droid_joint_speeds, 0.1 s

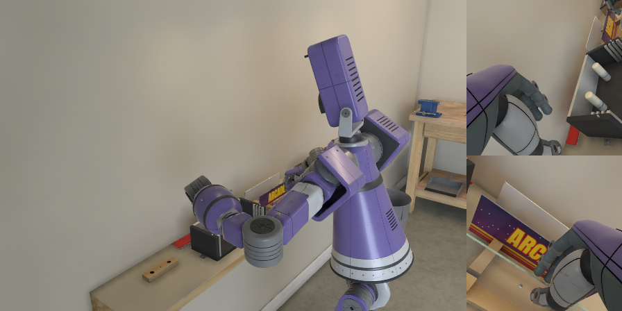R joints 39 77 -55 123 27 -50 63, 413 -303 102, 10 -1 -100, 100 0 10, 15, tips 15 32 125, 23 62 125, 6 62 125, -10 40 66. L joints 138 102 -126 121 110 -43 -45, 388 313 273, 36 -11 -93, -56 77 -31, 36, tips 16 -22 124, 23 -72 125, 6 -73 126, -10 -40 66. Torso joints 529. Base. Camera -498 1185 941, 60 -71 -36, -77 -64 -3

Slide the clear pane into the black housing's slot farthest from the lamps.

[0.00, 0.00, 0.00, 0.00, 0.00, 0.00, 0.00, 0.93, 0.000, 0.018, 0.000, 0.000, -0.019, 0.000, 0.000, -0.019, 0.000, 0.000, 0.000, 0.000, 0.00, 0.00, 0.00, 0.00, 0.00, 0.00, 0.00, 0.63, 0.000, 0.000, 0.000, 0.000, 0.000, 0.000, 0.000, 0.000, 0.000, 0.000, 0.000, 0.000, 0.000, 0.000, 0.000, 0.00]
